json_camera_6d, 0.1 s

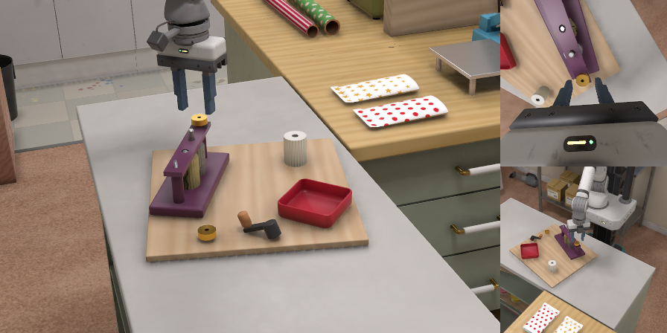R -92 -108 1445, 5 88 47, -90 -17 41, 43. Camera 708, -4 -88 -47
{"arm": {"position": [-0.092, -0.108, 1.445], "rotation": [-0.441, 0.440, -0.782, -0.896, -0.165, 0.412], "gripper": 0.043}}

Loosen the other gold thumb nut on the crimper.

{"arm": {"position": [-0.093, -0.104, 1.446], "rotation": [-0.440, 0.441, -0.782, -0.897, -0.165, 0.411], "gripper": 0.043}}
